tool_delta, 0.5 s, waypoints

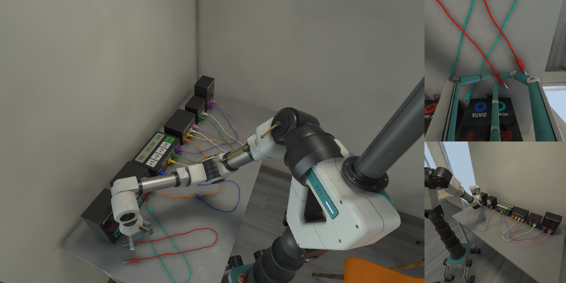R -277 990 358, -8 100 2, -81 -5 -59, 24, tips 0 -18 200, 16 9 200, -16 9 200. Base. Camera 1029, 3 73 68, 100 -4 0

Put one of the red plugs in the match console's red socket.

R504497525501504500501t500500500i501500500m500500500 B500500500
